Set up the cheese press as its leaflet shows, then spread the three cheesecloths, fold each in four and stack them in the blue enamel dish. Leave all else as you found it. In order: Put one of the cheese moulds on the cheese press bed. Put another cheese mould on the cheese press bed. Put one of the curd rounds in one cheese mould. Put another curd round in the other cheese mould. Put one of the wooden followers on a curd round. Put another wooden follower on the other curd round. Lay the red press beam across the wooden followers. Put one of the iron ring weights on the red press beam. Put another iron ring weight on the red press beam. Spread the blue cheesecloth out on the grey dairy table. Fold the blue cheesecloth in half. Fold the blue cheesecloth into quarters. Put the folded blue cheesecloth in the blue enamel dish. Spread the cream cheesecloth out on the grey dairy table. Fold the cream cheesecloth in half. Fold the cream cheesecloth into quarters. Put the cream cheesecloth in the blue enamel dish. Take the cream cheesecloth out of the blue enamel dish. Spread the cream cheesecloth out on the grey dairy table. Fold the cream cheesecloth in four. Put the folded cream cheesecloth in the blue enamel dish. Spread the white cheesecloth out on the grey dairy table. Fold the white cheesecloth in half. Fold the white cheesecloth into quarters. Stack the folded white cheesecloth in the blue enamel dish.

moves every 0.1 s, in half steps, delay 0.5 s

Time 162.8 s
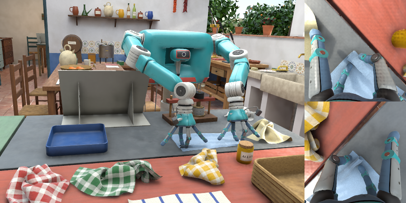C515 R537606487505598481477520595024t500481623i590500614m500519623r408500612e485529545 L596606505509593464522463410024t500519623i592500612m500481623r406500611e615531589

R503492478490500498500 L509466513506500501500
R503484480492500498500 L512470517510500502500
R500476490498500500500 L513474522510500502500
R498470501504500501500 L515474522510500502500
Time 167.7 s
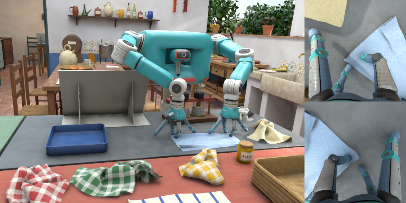C515 R530608516500600500477500597027t500480623i590500614m500521623r408500612e470524543 L591608528501600496523496403028t500521623i592500612m500480623r406500611e622530590

Rt500504500m500495500 Lt500495500m500504500
Rt500504501m500494500 Lt500495500m500504500
Rt500504501m500494500 Lt500495500m500505500
Rt500504501m500494500 Lt500495500
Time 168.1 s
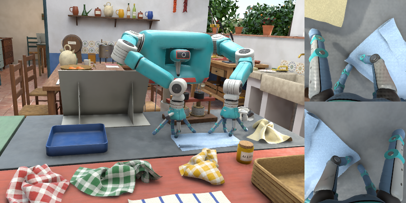C515 R530608516500600499477501597017t500485623i595500609m500516623r408500612e470524543 L591608527501600496523496403020t500516623i592500612m500483623r407500611e622530590

Rt500504500m500494499 Lt500495500m500505500
Rt500504500m500493500 Lt500495500m500505500
Rt500505500m500492501 Lt500495500m500505500
Rt500500499m500491501 Lt500494500m500506500
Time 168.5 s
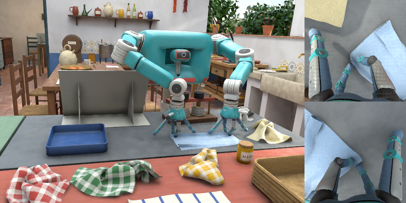C515 R530608516500600500477500597005t500492623i593500611m500510624r408500612e470524543 L591608527501600496523496403009t500510623i592500612m500487623r407500611e622530590

Rt500514492i502500498m500480487r497500497 Lt500494499m500507499
Rt500526481i499500500m500464470r499500500 Lt500497498m500508500
Rt500534472i497500502m500457452r502500502 Lt500484490i503500497m500522486r498500498
Ri496500503m500456454r504500503 Lt500472480i501500500m500536470r501500500
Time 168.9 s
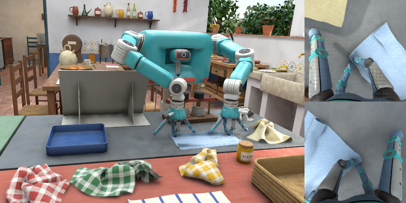C515 R530608516500600500477500597000t500494625i593500611m500507626r408500612e470524543 L591608528501600496523496403001t500505624i592500612m500490624r407500611e622530590

Ri497500503r505500504 Lt500465471i498500502m500542455r503500503
Rt500531474i498500501r505500504 Li496500503r504500503
Ri499500501r505500503 Li495500504r504500503
Ri498500501r503500502 Li495500504r504500503
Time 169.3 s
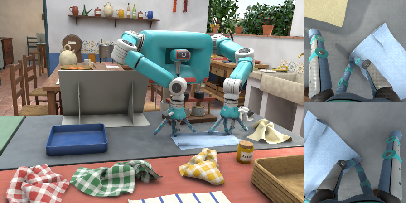C515 R530607517500600500477500597000t500495624i590500614m500505626r408500612e470524543 L591608528501600496523496403000t500506625i592500612m500492626r407500611e623530590

Ri496500502r502500501 Li496500503r505500503
Ri497500502r503500502 Lr503500502
Ri496500502 L502502500
R499500498i496500502r503500502 L502496500r503500502
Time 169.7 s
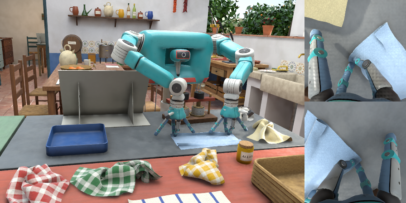C515 R530607516500600500477500597000t500495623i585500617m500505626r414500617e470524543 L591608528501600496523496403000t500504625i589500615m500491626r412500615e623530590

R499492496i498500501 L502488499
R502480492i498500501r501500500 L501476496r502500501
R502468492i498500501 L499468498
R501464494r501500500 L500466498
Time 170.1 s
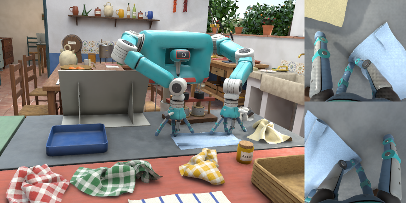C515 R530607516500600500476500597000t500495623i582500619m500505626r417500618e470524543 L591608528501600496523496403000t500504625i585500617m500491626r415500618e623530590

R501466494r503500501 L501468496r501500501
R500470492i498500500r504500502 L501470496r502500501
R499474494r504500502 L500472498r501500501
R501478496i498500501r504500502 L500476500r499500499
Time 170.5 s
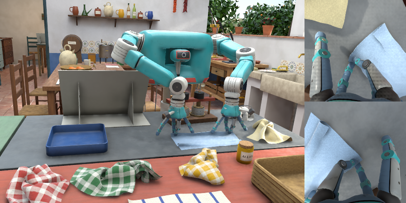C515 R530604515500600500477500597000t500495624i579500621m500505626r419500619e470522543 L591604527501600497523496403000t500504625i585500617m500491626r418500619e623527589

R500482498 L500482502r499500499
Lr497500498
L500496500
hold
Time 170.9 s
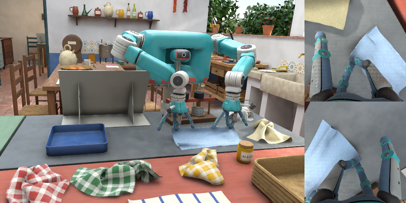C515 R531598513500600500477500597000t500495624i576500621m500505626r422500621e469519542 L592598526501600496523496403000t500504625i585500617m500491626r419500620e624524589

hold
hold
R501488496 L500488498498500500500
R503476488 L502476492496500499500
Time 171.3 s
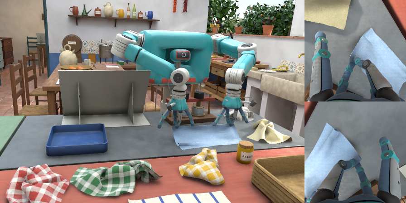C515 R531596513500600500477500597000t500495624i576500622m500505626r424500622e469518542 L592596526501600496523496403000t500504625i585500617m500491626r419500620e624523589

R504464483498500500500 L504464484494500499500
R505460479498500500500 L505458481494500499500
R506456475 L507454479494500499500
R506456477498500500500 L505454479494500499500
R506454477496500499500 L505456481492500498500
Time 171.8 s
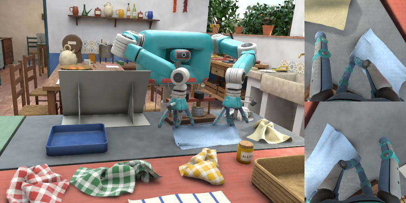C515 R531594511500600500477500597000t500495624i575500622m500505626r424500622e470517542 L592594525501600495523495403000t500504625i585500617m500491626r417500619e624521589

R503454478 L504454483492500498500
R505454481498500500500 L504452484494500499500
R504452483496500499500 L504452484494500499500
R503450486 L503452486
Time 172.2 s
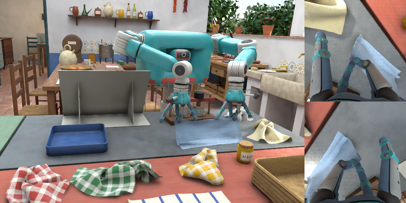C515 R532586506500600499476501597000t500495623i575500622m500505626r424500622e472513542 L593585520502600491523491403000t500504625i585500617m500491626r417500619e624517588

R501450488496502499500 L502450490496500499500
R502452490 L499454494
R501458494496500499500 L501458496496500499500
R501466496 L501466496
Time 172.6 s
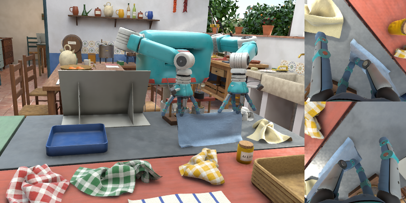C515 R534576502501600497476504597000t500495623i575500622m500505626r424500622e473509542 L594576516503599486523486404000t500504625i585500617m500491626r417500619e623512588

R499476498 L502476499
R500486500 L500486500
hold
hold
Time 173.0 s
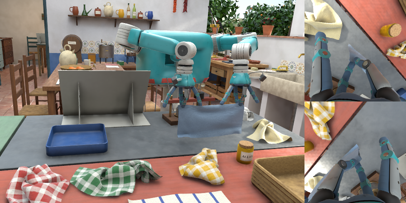C515 R534567499502600494477506597000t500495623i575500622m500505626r424500622e473505543 L595566514504599484523483404000t500504625i585500617m500491626r417500619e622507588

hold
hold
L500498502
hold
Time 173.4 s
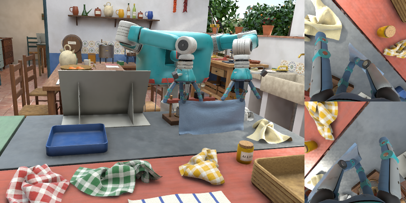C515 R534564499502600494477507597000t500495623i575500622m500505626r424500622e473503543 L595564513504599483523483404000t500504625i585500617m500491626r417500619e622506588

hold
hold
hold
hold
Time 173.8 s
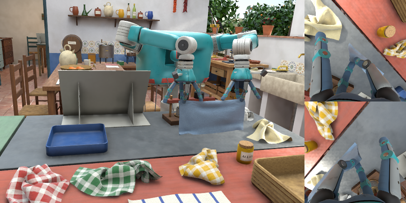C515 R534564499502600494477507597000t500495623i575500622m500505626r424500622e474503543 L595564513504599483523483404000t500504625i585500617m500491626r417500619e622506588

R499506506 L499508506
R498518510 L498518510502500500500
R494530515502500500500 L497530514504500501500
R493536519 L495536519506500501500
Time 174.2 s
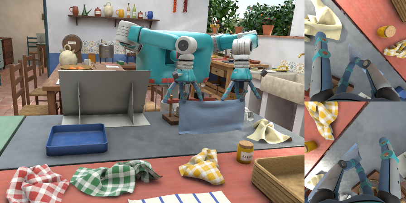C515 R534564499502600494477507597000t500495623i575500622m500505626r424500622e474503543 L595564513504599483523483404000t500504625i585500617m500491626r417500619e622506588

R494538525504500501500 L493538527506500501500
R492534531504500501500 L493534529506500501500
R491532535504500501500 L492532531506500501500e515506506
R489532534504500501500 L492532533506500501500
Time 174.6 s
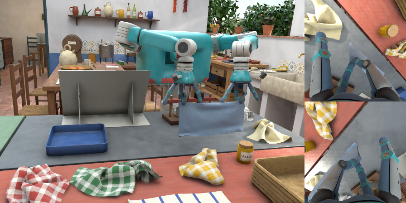C515 R534568500502600494477506597000t500495623i575500622m500505626r424500622e473505543 L594568515503599485523484404000t500504625i585500617m500491626r417500619e623508588

R492532533 L491530535506500501500
R491532535504500501500 L491532535506500501500
R491530535e490506500 L492532533506500501500
R491530535504502501500 L492532533506500501500
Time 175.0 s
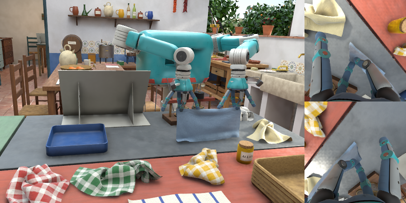C515 R532576506501600497476503597000t500495623i575500622m500505626r424500622e470508542 L593576520502599489523489403000t500504625i585500617m500491626r417500619e626511589

R491530535 L492530533504500501500
R491532535 L491532535504500501500
R492530533 L491530535
R491532535 L492532533502500500500
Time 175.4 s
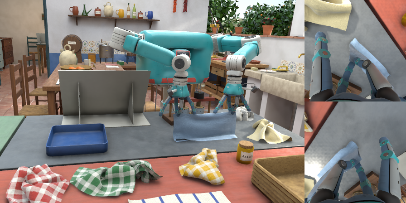C515 R531584513500600499476501597000t500495623i575500622m500505626r424500622e467510542 L591584528501600494523494403000t500504625i585500617m500491626r417500619e629513590

R491532535 L492532533504500501500
R491530535 L491532535
R491530535 L491530535504500501500
R491530535 L491530535
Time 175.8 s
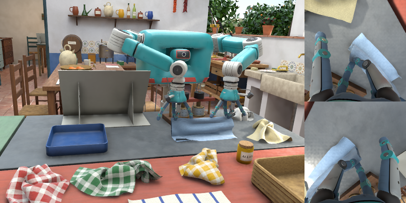C515 R529591520500600500477500597000t500495624i575500622m500505626r424500622e465513543 L590591535501600496524496403000t500504625i585500617m500491626r417500619e632516591

R491526537 L491528537502500500500
R490524539 L489524538
R490520539 L491520537
R491516535 L492516533
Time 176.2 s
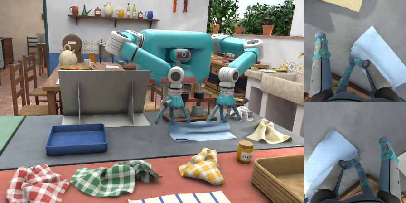C515 R527599528500600500477500597000t500495624i575500622m500505626r425500622e463516543 L588599542500600499524499403000t500504625i585500617m500491626r417500619e634519592

R493512527 L493512527
R495508519 L495508519
R497502512 L497502512
hold
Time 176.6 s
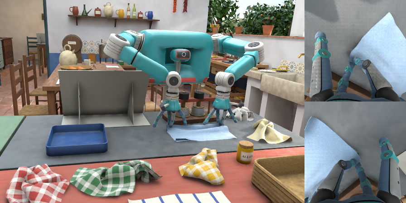C515 R525605535500600500477500597000t500495624i575500622m500505626r425500622e461519543 L586605550500600500524500403000t500504625i585500617m500491626r417500619e636521593

hold
hold
hold
Rt500527477i502500499m500460460r498500499 Lt500470475i501500499m500540460r497500498
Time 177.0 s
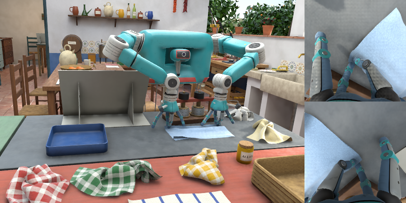C515 R525607539500600500477500597000t500495624i575500622m500505626r425500622e460520543 L585607554500600500524500403000t500504625i585500617m500491626r417500619e637522594

Rt500512490i510500494m500478481r490500495 Lt500487488i504500497m500524480r496500497
Rt500493498i516500491m500504495r483500490 Lt500509498i507500495m500499495r492500494
R500498502t500485500i513500492m500514497r485500490 Lt500517500i508500494m500489498r492500494
Rt500483501i511500492m500515497r488500491 Lt500517500m500487499
Ri507500494m500514500 Lt500511500
Rt500496501i508500493m500506501r494500495 Lt500503500i503500497m500495501
Rr497500497 Lt500499500i503500497r497500497
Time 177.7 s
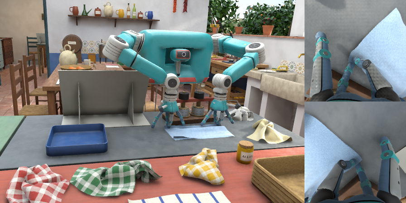C515 R525607539500600500477500597000t500495622i580500620m500506625r419500620e460520543 L585607554500600500524500403000t500505624i585500617m500491625r416500618e637522594

Rt500501500i503500497 Li503500497r497500497
Rt500501500i503500497 Li503500497
Lr496500497
hold
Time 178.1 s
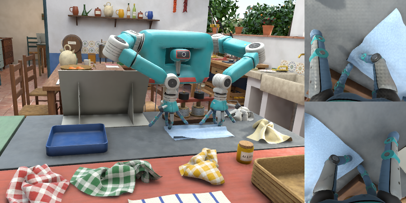C515 R525607539500600500477500597027t500479623i592500613m500519622r406500611e460520543 L585607554500600500524500403027t500521623i591500613m500481622r410500614e637522594

Lr497500497
R500492502 L500490502r497500497
R500486502 L500476502r496500496
R500476502 L504458501
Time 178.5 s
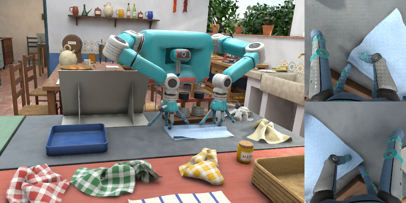C515 R525607539500600500477500597027t500480623i594500611m500520623r404500609e460520543 L585607554500600500524500403026t500520623i590500614m500480623r410500614e637522594

R500468502 L510444500
R498464500e498476500 L520440501r499500499
R499464496e498474500 L535444500
R500464492 L543450502
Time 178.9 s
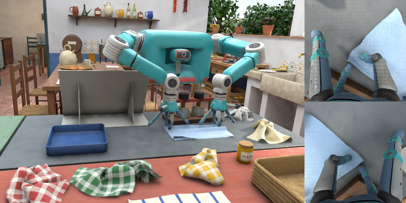C515 R525606539500600500477500597026t500480623i594500611m500520623r404500608e460519543 L585606554500600500524500403026t500520623i590500614m500480623r407500611e637521594

R500466490 L547452503
R499468485 L547452501
R500468484 L547454501
R498470481 L547454501
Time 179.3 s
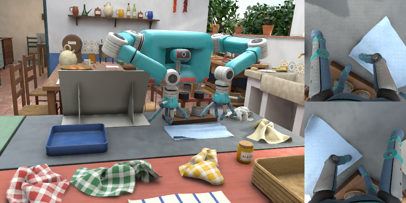C515 R524600539500600500477500597026t500480623i594500611m500520623r404500608e459515543 L588595554500600500524500403026t500520623i590500614m500480623r404500608e642514596

R499472479 L549454502
R500472482 L547454503
R500472484 L541458502
R499478485 L534464502
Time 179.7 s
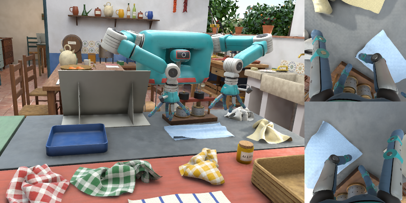C515 R524593536500600500477500597026t500480623i594500611m500520623r404500608e458511543 L599585554500600500524500403026t500520623i590500614m500480623r404500608e650508601

R499484489 L526474502
R499488496 L516484502
L506490501
hold
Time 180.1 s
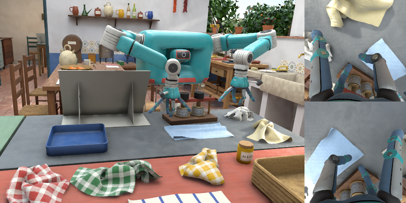C515 R525588532500600500477500597026t500480623i594500611m500520623r404500608e458508544 L609576554500600500523500403026t500520623i590500614m500480623r404500608e655503607

hold
L500498502
R504498501500494500500t500497500m500503500
R510500502500486500500
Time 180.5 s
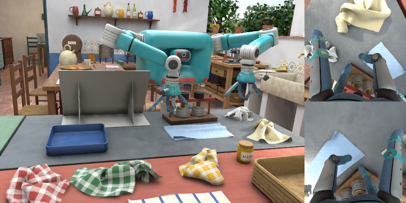C515 R524585530500600500477500597026t500480623i594500611m500520623r404500608e457507544 L614571554500600500523500403026t500520623i590500614m500480623r404500608e657501609

R516502504500478500500
R522504503500470500500
R528506505500464500500
R528506503498464500500
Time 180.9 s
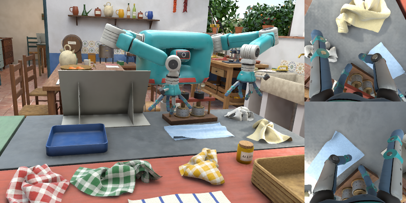C515 R525585530500600500476500597027t500480623i594500611m500520623r404500608e458508544 L614571554500600500523500403026t500520623i590500614m500480623r404500608e657501609

R528506503499464498500
R528504505500464498500
R528504505500462500500
R528506505500462500500
